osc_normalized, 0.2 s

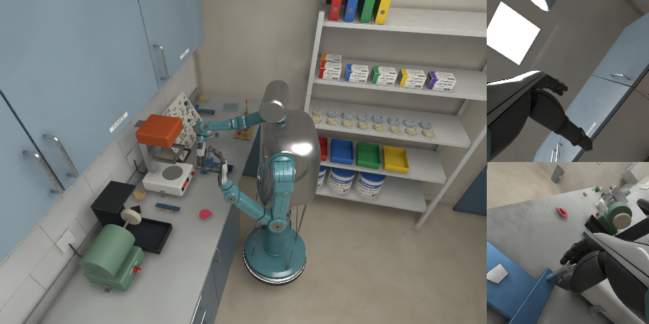R 475 -141 983, 0 3 -100, 18 98 3, 24, tips 15 28 124, 25 66 126, 6 67 125. L 384 217 1345, 85 -6 52, 53 9 -84, 96, tips 15 12 123, 21 -106 124, 4 -106 125. Base. Camera 187 1136 2183, 2 -73 -68, -100 -2 -1

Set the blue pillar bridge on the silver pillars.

[0.000, 0.000, 0.000, 0.000, 0.000, 0.000, 0.38, 0.000, 0.000, 0.000, -0.006, -0.006, 0.000, 0.000, 0.000, 0.000, 0.000, 0.000, 0.000, 0.000, 0.000, 0.000, -1.00, 0.000, 0.000, 0.000, 0.000, 0.000, 0.000, 0.000, 0.000, 0.000, 0.000, 0.000, 0.000]
